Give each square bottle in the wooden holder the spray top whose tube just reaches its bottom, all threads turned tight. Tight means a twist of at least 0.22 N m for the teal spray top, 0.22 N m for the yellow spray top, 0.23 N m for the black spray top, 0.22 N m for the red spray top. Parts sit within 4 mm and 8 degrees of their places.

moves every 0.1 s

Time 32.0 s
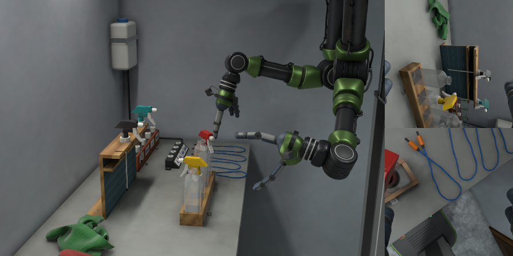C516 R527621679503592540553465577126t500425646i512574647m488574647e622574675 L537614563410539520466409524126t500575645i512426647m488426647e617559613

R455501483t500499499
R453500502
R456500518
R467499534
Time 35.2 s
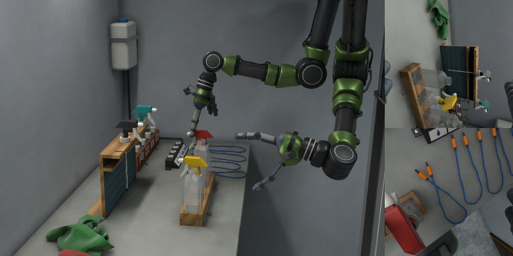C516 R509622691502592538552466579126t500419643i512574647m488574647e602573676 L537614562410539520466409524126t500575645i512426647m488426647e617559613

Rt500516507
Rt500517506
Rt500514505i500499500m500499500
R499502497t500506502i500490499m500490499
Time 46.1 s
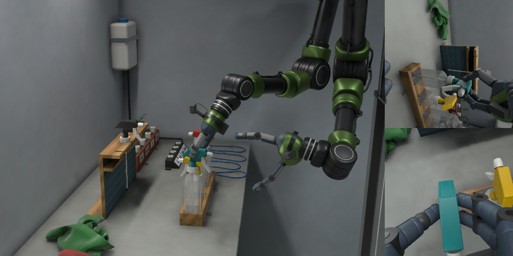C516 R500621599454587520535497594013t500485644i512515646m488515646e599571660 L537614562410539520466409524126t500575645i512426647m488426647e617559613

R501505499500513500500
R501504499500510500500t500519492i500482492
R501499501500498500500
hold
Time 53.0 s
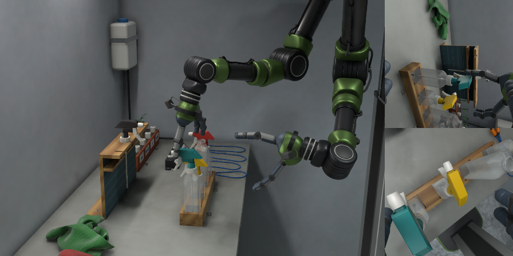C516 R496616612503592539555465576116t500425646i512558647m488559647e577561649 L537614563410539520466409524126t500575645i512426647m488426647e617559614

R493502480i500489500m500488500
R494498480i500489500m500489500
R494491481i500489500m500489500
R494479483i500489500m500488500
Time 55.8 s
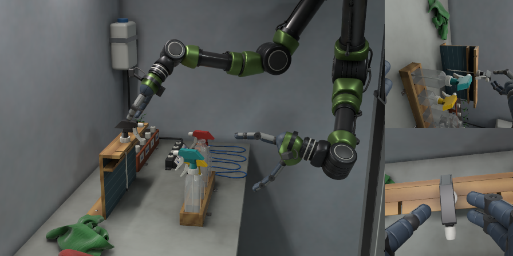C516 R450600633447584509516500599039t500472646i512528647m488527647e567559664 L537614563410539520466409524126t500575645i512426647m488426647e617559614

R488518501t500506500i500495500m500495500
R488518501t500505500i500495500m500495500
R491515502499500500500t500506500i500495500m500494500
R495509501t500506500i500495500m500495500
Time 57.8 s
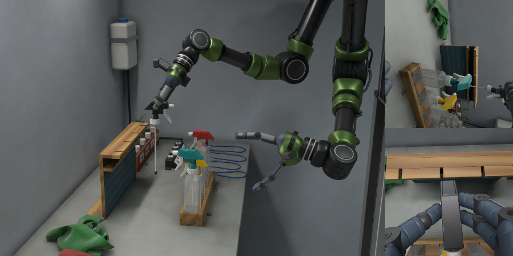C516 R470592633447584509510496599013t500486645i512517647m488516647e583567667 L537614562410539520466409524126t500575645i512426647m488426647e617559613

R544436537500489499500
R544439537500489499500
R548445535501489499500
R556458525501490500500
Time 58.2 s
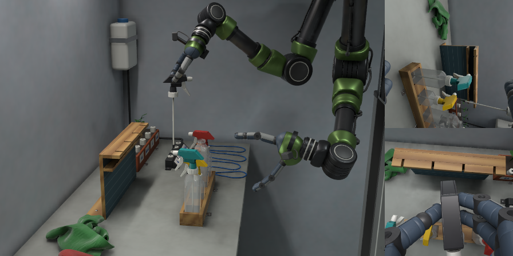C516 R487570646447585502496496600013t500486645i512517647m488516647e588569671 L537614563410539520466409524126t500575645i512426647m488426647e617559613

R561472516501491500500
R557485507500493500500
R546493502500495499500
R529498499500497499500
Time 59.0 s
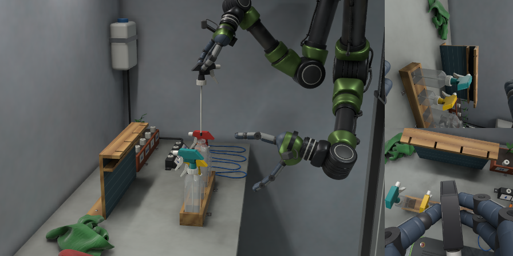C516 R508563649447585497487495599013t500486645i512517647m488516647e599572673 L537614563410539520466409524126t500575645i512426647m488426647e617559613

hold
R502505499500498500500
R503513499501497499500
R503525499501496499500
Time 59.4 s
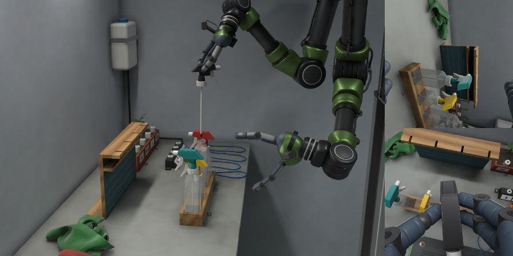C516 R508565649447585496485495599013t500486645i512517647m488516647e600573673 L537614563410539520466409524126t500575645i512426647m488426647e617559613

R502534500500495500500
R501546500500492500500
R501557501500488500500
R502564501500486500500
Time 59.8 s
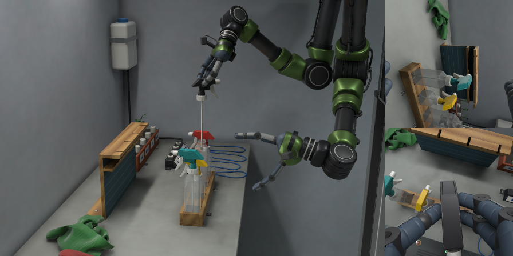C516 R508576649448585493479495598013t500486645i512517647m488516647e607574674 L537614563410539520466409524126t500575645i512426647m488426647e617559613

R502567502500485500500
R502566502500485500500
R501561501500486500500
R501550501500489500500
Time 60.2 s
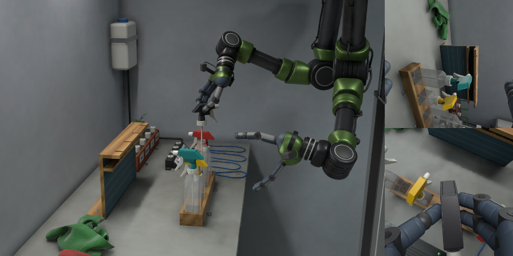C516 R508600650450585483461495592013t500486645i512517647m488516647e612574675 L537614563410539520466409524126t500575645i512426647m488426647e617559613

R501536500500492501500m500480491
R501521500500495501500
hold
hold
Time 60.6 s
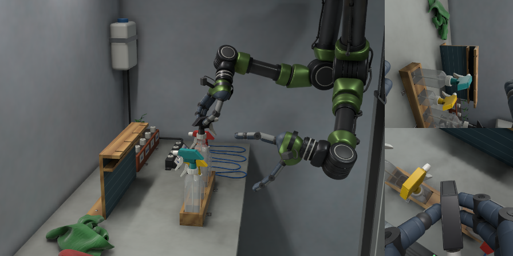C516 R508610650451585480454495589013t500486645i512517646m488516647e613574675 L537614563410539520466409524126t500575645i512426647m488426647e617559613

hold
hold
R501500499500503500500
R502501498500508500500
R502502497500514500500
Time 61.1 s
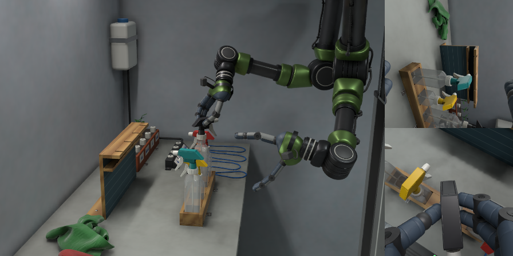C516 R508610650451585480455495589013t500486645i512517646m488516647e613574675 L537614563410539520466409524126t500575645i512426647m488426647e617559613

R502502496500519500500
R502502496500522500500
R502501496500524501500
R502501497500524501500
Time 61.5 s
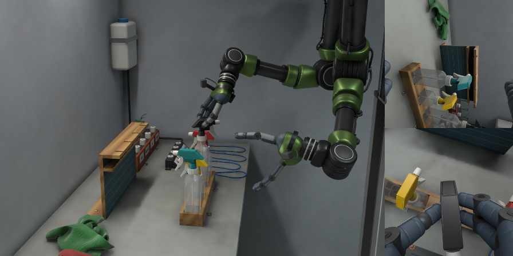C516 R508611649448585493478495598013t500486645i512517646m488516647e619574675 L537614563410539520466409524126t500575645i512426647m488426647e617559613

R501501497500524501500
R501501497500524500500
R500501497500524500500
R500502497500523501500t500518492
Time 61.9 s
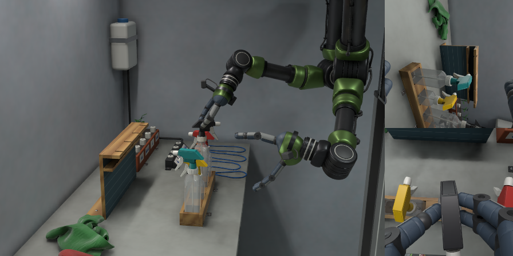C516 R508612649448585508506494600013t500486645i512517646m488516647e623574676 L537614563410539520466409524126t500575645i512426647m488426647e617559613

R500503497500522501500
R500503497500520501500
R500503497499518501500
R500504498500515501500
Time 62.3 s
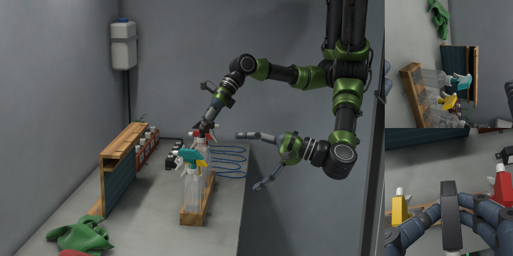C516 R508613648451585520529495595013t500486645i512516646m488516647e623574676 L537614563410539520466409524126t500575645i512426647m488426647e617559613

R500505498500513500500
R501504498500510500500
R501499500500499500500
hold
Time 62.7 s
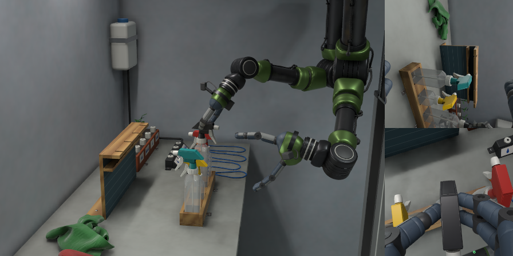C516 R508613648453585525540495592013t500486645i512516646m488516647e623574676 L537614563410539520466409524126t500575645i512426647m488426647e617559613

hold
hold
hold
hold
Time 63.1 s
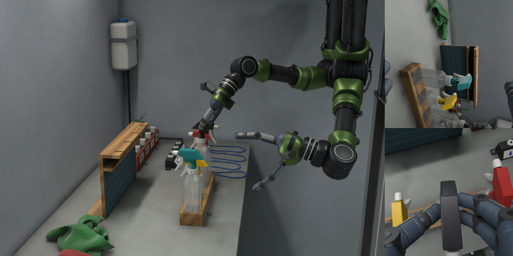C516 R508613648452585523536495593013t500486645i512516646m488516647e623574676 L537614563410539520466409524126t500575645i512426647m488426647e617559613

R501500500500501500500t500515494i500485494m500484493
R501500499500503500500t500506498i500494498m500494498
Rt500499500i500501500m500501500
R501500499500503500500t500498500i500502500m500502500
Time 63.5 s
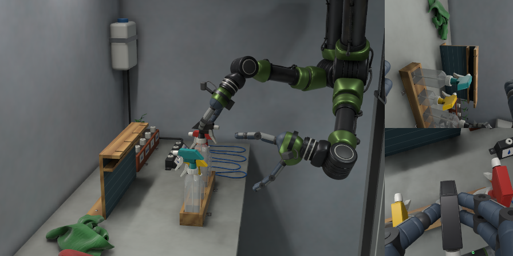C516 R508613648452585524538495592015t500484645i512517647m488517647e623574676 L537614563410539520466409524126t500575645i512426647m488426647e617559613

R501500499500503500500t500497500i500503500m500503500
R501498500500503499500t500496500i500504500m500504500
R500491500501503497500t500488500i500511500m500510500
R501482501501504493500t500481500i500518500m500517500
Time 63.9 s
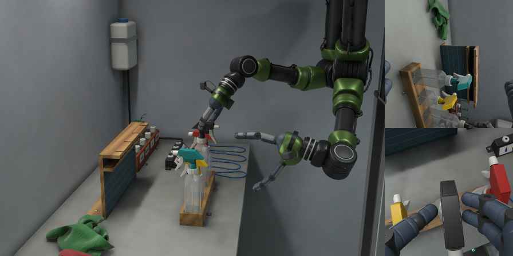C516 R508612648454585526541494591027t500478645i512523647m488522647e622574676 L537614563410539520466409524126t500575645i512426647m488426647e617559613

R507473507502507488500t500476500i500523500m500523500
R515468517504510483500t500474500i500526500m500526500
R526471529504513479500t500474500i500526500m500527499
R534476538505514478500t500473500i500528500m500523500
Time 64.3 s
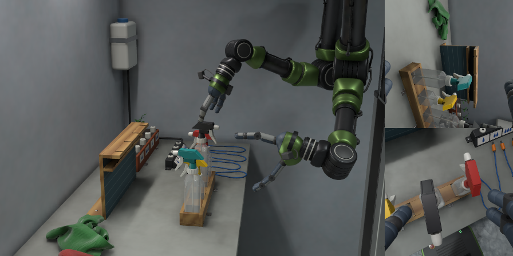C516 R513603654475591533549483586096t500443646i512557648m488556647e616574674 L537614563410539520466409524126t500575645i512426647m488426647e617559613

R540484543505514477500t500478500i500517500m500522499
R540491542505512478500i500511499
R532506530503509483500t500494499i500505499m500508499
R522519512502506490500
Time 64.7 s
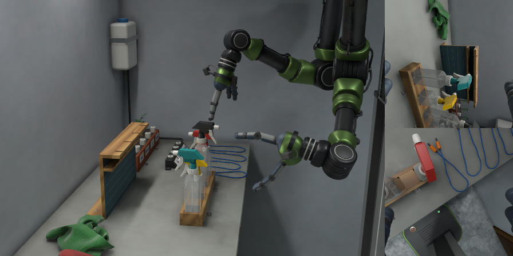C516 R525601666499592538553468578126t500425645i512573647m488574646e614574674 L537614563410539520466409524126t500575645i512426647m488426647e617559613

R513521488t500499500
R505515468i500501500
R492507459
R477503459
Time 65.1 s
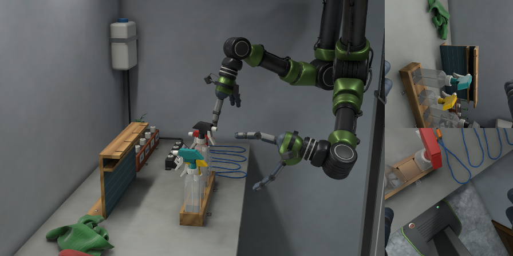C516 R526606657502592539554466577126t500426646i512574647m488574646e614574674 L537614563410539520466409524126t500575645i512426647m488426647e617559613

R463501470
R455500484
R453500503
R456499520t500499499
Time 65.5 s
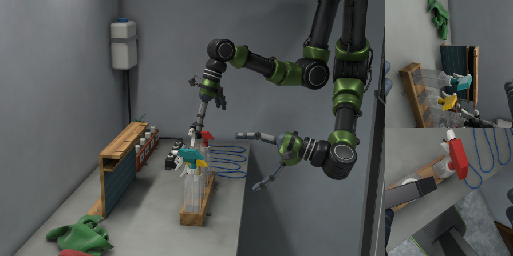C516 R512607653503592539554465577126t500425646i512574647m488574646e601573669 L537614562410539520466409524126t500575645i512426647m488426647e617559613

R468499535
R482499545
R501500548
R517500546
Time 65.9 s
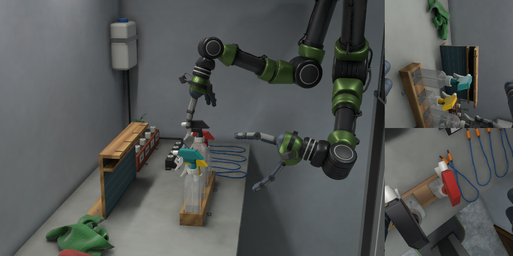C516 R506607667503592539554466577126t500423644i512574647m488574646e596572671 L537614563410539520466409524126t500575645i512426647m488426647e617559613

R533500536t500502501
R544499524
R549500506
R548500489
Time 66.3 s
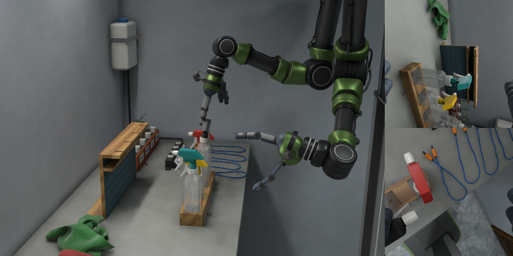C516 R517607674502592539554466577126t500425645i512574647m488574646e608574674 L537614563410539520466409524126t500575645i512426647m488426647e617559613

R540500471
R529500459
R511500453
R495500451
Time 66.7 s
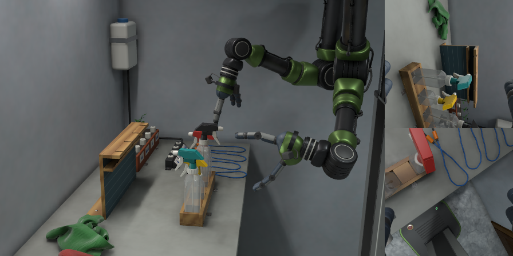C516 R527607661502592539554466577126t500426646i512574647m488574646e616574674 L537614563410539520466409524126t500575645i512426647m488426647e617559613

R477500458t500499500
R463500467
R454499484t500498499
R452500501
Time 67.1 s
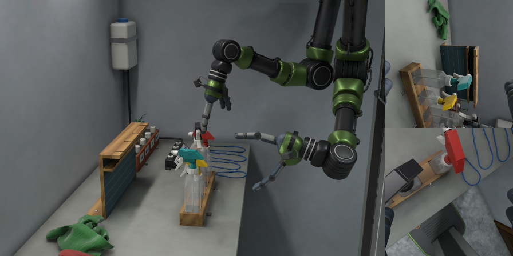C516 R518607652503592539554465577126t500426646i512574647m488574646e604573670 L537614563410539520466409524126t500575645i512426647m488426647e617559613

R458499517
R468499527
R480499531
R491500530
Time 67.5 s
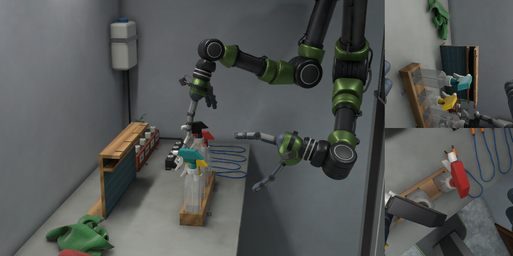C516 R505607660503592539554466577126t500424645i512574647m488574646e595571669 L537614563410539520466409524126t500575645i512426647m488426647e617559613

R498499526
R503499521t500501501
R505499517t500504502
R505499514t500507503
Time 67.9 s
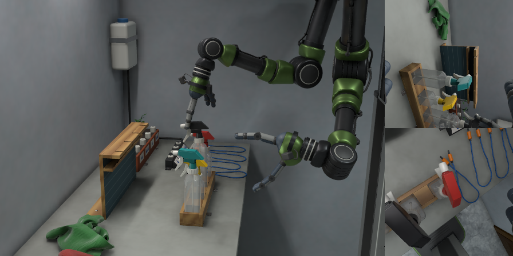C516 R505607665502592539553466578126t500417642i512574647m488574646e596572671 L537614562410539520466409524126t500575645i512426647m488426647e617559613

Rt500510505
Rt500513506
Rt500515507
Rt500517507
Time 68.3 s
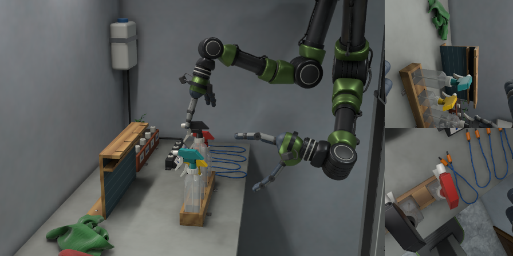C516 R505607667502592539553466578126t500416641i512574647m488574646e596572672 L537614562410539520466409524126t500575645i512426647m488426647e617559613

Rt500519508
Rt500520508
Rt500520508
Rt500521508
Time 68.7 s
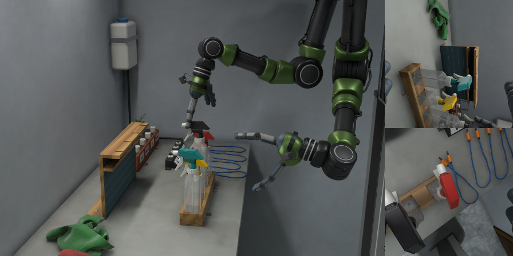C516 R505607666502592539553466578126t500421644i512574647m488574646e596572672 L537615562410539520466409524126t500575645i512426647m488426647e617559613

R502500502t500521507
R501500497t500520507
R501500495t500520507
R501500494
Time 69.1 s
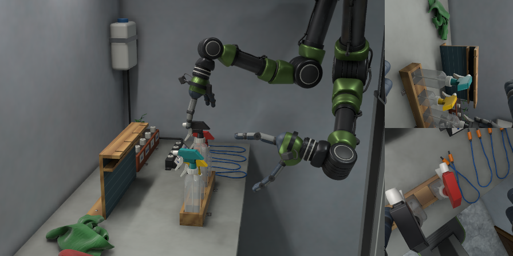C516 R505607665502592538553467578126t500428647i512574647m488574646e596572671 L537614562410539520466409524126t500575645i512426647m488426647e617559614

R502500495
R502500496
R502500496t500510502
R502500496t500507501
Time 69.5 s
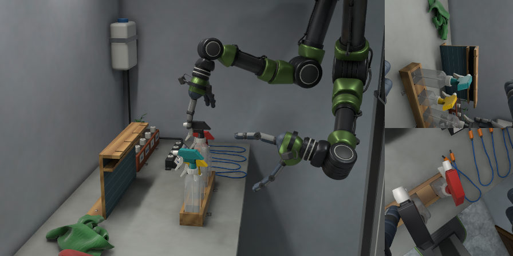C516 R505607663502592539554467577123t500434649i512574647m488574646e595571671 L537614563410539520466409524126t500575645i512426647m488426647e617559614

R502499495t500504501
R502498494t500501500
R501493493t500498500
R500488491t500494498
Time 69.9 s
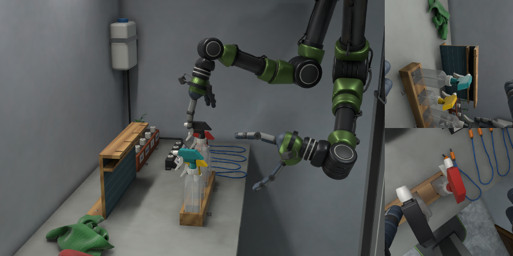C516 R505607662502592539554466577122t500436649i512574647m488574646e595571670 L537614563410539520466409524126t500575645i512426647m488426647e617559614

R499479491t500491497
R498470492500499501500t500492497
R503465496498494504500
R510463500495487510500t500497499
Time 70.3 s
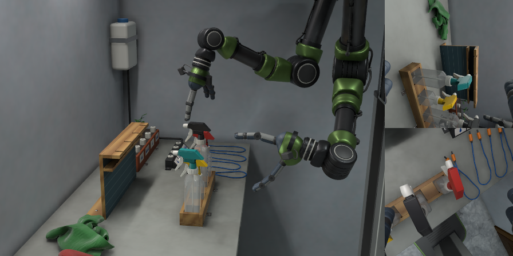C516 R504597659499593538552468579126t500426646i512574647m488574646e593571669 L537614563410539520466409524126t500575645i512426647m488426647e617559613

R519468505493481514500
R527474510492478517500
R535478514492477518500
R542481518492477518500
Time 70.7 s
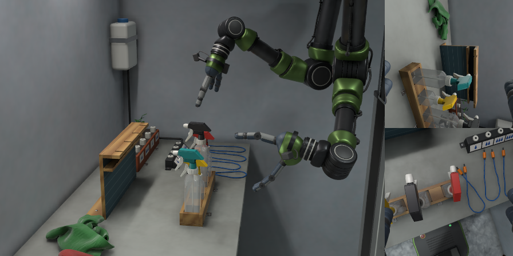C516 R512589662473593526535485592126t500425645i512574647m488574646e607574673 L537614563410539520466409524126t500575645i512426647m488426647e617559613

R547482520492477518500
R548483521492478517500
R542485518493481515500
R533488514495486512500
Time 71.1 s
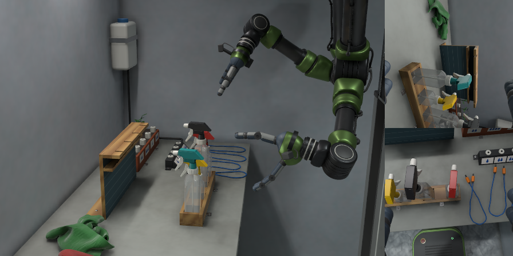C516 R526584668452587509514498599126t500425645i512574647m488574646e630573674 L537614563410539520466409524126t500575645i512426647m488426647e617559613

R521492508497491508500
hold
hold
hold
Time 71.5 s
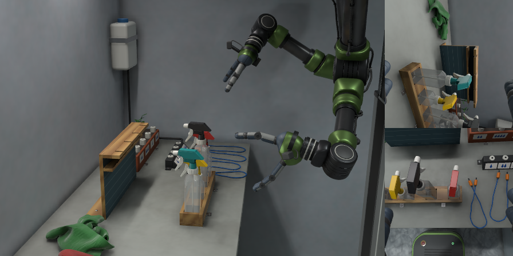C516 R530582670447585504508500600126t500425645i512574647m488574646e637572671 L537614563410539520466409524126t500575645i512426647m488426647e617559613

hold
hold
hold
hold
